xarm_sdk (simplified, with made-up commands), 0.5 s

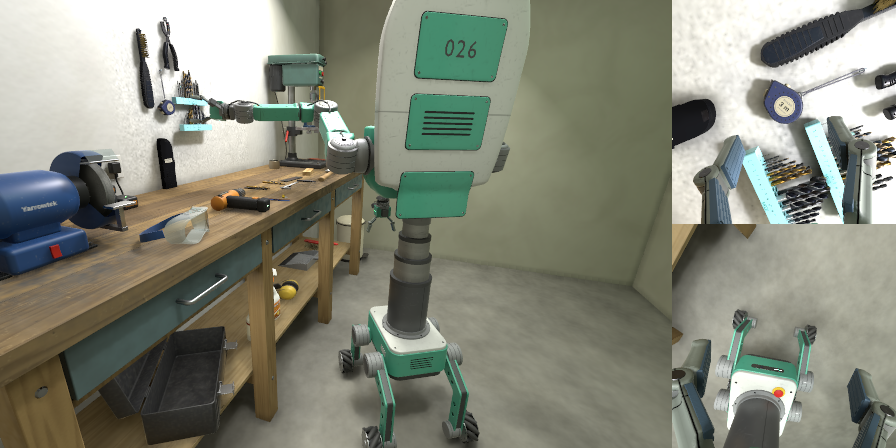R 400 -8 425, 0 0 -100, 0 -100 0, 116. L 447 837 984, 27 96 4, 15 -9 98, 80. Base. Camera -1070 538 958, 93 -20 -31, -20 -98 3
right.set_servo_cartesian([400.4, -7.6, 424.8, 179.9, 0.1, 0.0])
right.set_gripper_position(850)
left.set_servo_cartesian([447.3, 837.3, 984.0, 87.6, -9.8, 164.7])
left.set_gripper_position(585)
base.move(0.0, 0.0, 0.0)

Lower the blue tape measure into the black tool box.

right.set_servo_cartesian([400.5, -7.4, 424.7, 180.0, 0.1, 0.0])
left.set_servo_cartesian([474.7, 912.0, 983.1, 87.5, -9.7, 165.3])
base.move(0.1, 0.1, 0.0)
